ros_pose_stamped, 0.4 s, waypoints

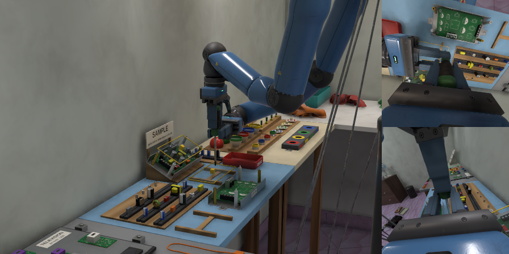R 443 58 180, -10 99 -5, 100 10 -1, 26. L 444 61 215, 0 0 -100, -9 100 0, 30. Base. Camera -392 1637 650, 49 -84 -24, -86 -50 -1
right_pose: {position: {x: 0.4426, y: 0.0582, z: 0.1804}, orientation: {x: -0.489, y: -0.536, z: -0.461, w: 0.511}}
right_gripper: {position: 0.0263}
left_pose: {position: {x: 0.4437, y: 0.0612, z: 0.2153}, orientation: {x: 0.043, y: -0.999, z: 0.000, w: 0.002}}
left_gripper: {position: 0.0304}
base: {forward: 0.0000, left: 0.0000, turn_left: 0.000}

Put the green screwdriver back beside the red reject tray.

right_pose: {position: {x: 0.4424, y: 0.0581, z: 0.1808}, orientation: {x: -0.489, y: -0.536, z: -0.461, w: 0.510}}
right_gripper: {position: 0.0000}
left_pose: {position: {x: 0.4440, y: 0.0611, z: 0.2152}, orientation: {x: 0.043, y: -0.999, z: 0.000, w: 0.001}}
left_gripper: {position: 0.0564}
base: {forward: 0.0000, left: 0.0001, turn_left: 0.000}
